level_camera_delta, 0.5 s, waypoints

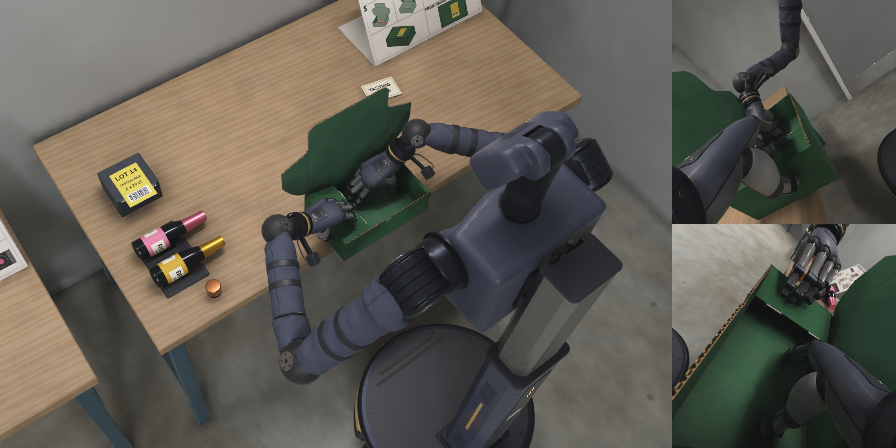R 161 1707 1119, -3 100 -1, -90 -3 -44, 96, tips 15 -11 123, 21 106 124, 4 106 125, -13 107 121, -28 103 103. L 68 1650 980, 31 93 22, -74 38 -55, 53, tips 15 -16 125, 21 -83 126, 4 -84 125, -13 -78 122, -28 -78 109. Base. Camera 2502, 3 86 52, 100 -4 0

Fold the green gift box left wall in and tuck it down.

R502507500500500498491t499503500i500500500m500496501r500500500l500500500 L498516500483501505491t501494499i500504500m500502500r500500500l500498500 B500500500
